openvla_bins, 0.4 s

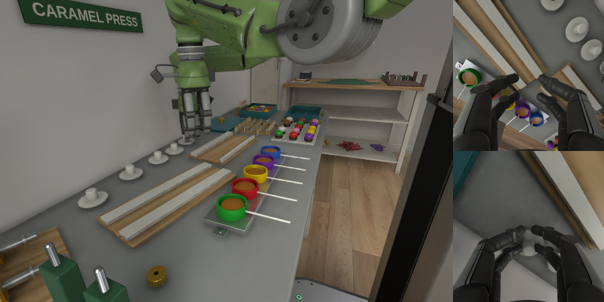R -129 -56 848, 3 92 39, 34 36 -87, 8, tips 18 -12 145, 18 12 144, -18 16 146, -18 -17 146. L -70 -60 569, 4 92 39, -25 -37 90, 31, tips 18 23 147, 18 -24 146, -18 -23 147, -18 23 147. Base. Camera 298, -3 -92 -39

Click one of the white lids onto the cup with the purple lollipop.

129 108 118 128 127 127 9 128 123 130 128 136 131 128 136 132 128 120 132 92 146 114 126 76 106 63 128 128 128 128 128 128 128 128 128 128 128 128 128 128 128
